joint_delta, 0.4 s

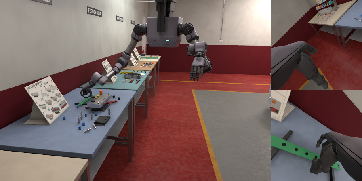R joints 1 28 61 -11 -61 92, 361 -618 41, 0 0 -100, 5 -100 0, 23, tips 15 20 108, 23 73 109, 5 43 74, -11 40 66, -27 38 59. L joints 10 30 120 26 -90 14, 498 375 335, 0 0 -100, -100 0 0, 96, tips 15 12 123, 26 -105 124, 5 -106 125, -16 -106 122, -40 -102 103. Torso joints 689. Base. Camera 2029 629 615, -89 -40 -24, -41 91 1

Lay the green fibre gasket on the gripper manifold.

R531480415469556513500t500500501i500500501m500500500r500500500l500500500 Li500500500m500500500 B500500500
